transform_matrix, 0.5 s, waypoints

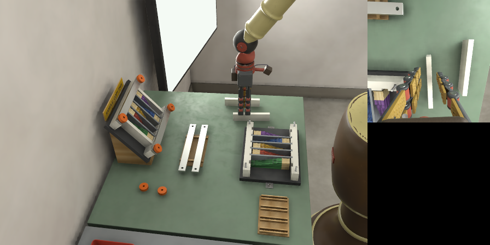R 528 -108 67, 0 1 -100, 9 -100 -1, 34. Base. Camera 451 1081 1022, 20 -73 -65, -98 -19 -8
matrix: 0.996 0.088 0.000 0.528 0.088 -0.996 0.005 -0.108 0.001 -0.005 -1.000 0.067; gripper: 0.034
base: 0.000 0.000 0.000

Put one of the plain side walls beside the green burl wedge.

matrix: 0.996 0.088 0.003 0.529 0.088 -0.996 0.005 -0.109 0.004 -0.005 -1.000 0.037; gripper: 0.021
